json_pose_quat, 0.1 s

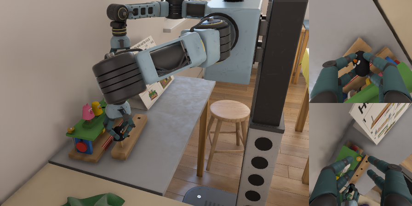R 497 -32 251, 0 1 -100, -81 -59 -1, 31, tips 19 -24 131, 19 24 131, -19 24 131, -19 -24 131. L 386 232 95, 7 1 -100, 67 74 5, 13, tips 22 13 128, 19 -16 130, -19 -9 127, -19 12 128. Base. Camera -39 902 631, 34 -81 -47, -93 -37 -3
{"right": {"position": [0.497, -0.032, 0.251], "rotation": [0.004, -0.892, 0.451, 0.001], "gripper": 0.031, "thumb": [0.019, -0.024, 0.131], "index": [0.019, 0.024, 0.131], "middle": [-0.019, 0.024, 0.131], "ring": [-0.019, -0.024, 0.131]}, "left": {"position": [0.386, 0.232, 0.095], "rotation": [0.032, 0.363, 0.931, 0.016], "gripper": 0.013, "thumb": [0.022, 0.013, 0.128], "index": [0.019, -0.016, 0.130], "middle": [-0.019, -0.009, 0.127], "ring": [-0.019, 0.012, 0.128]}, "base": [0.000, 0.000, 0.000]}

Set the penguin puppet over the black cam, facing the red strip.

{"right": {"index": [0.019, 0.023, 0.131]}, "left": {"position": [0.387, 0.231, 0.134], "rotation": [0.031, 0.363, 0.931, 0.016], "gripper": 0.000, "thumb": [0.018, -0.010, 0.116], "index": [0.020, 0.024, 0.100], "middle": [-0.018, 0.022, 0.105], "ring": [-0.018, -0.022, 0.103]}}
